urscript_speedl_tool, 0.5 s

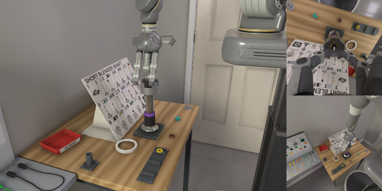R 21 279 906, 0 100 0, -20 0 -98, 30, tips 0 -28 176, 30 123 159, 0 25 178, -30 121 161. Base. Camera 1326, -1 38 93, 100 1 0

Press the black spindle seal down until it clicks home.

speedl(in_tool([0.001, -0.002, 0.030, 0.00, 0.00, 0.00]), a=5)
rq_move(223)
set_thumb([0.000, 0.013, -0.003])
set_index([0.000, -0.002, 0.001])
set_middle([0.000, -0.018, -0.005])
set_ring([0.000, -0.002, 0.002])
set_base([0.000, 0.000, 0.000])
